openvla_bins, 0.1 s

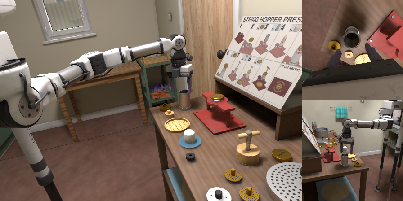R 143 -51 959, 15 90 40, 85 10 -52, 73. Base. Camera 467, -15 -91 -40

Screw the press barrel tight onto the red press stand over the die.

132 133 134 128 128 128 170 128 128 128
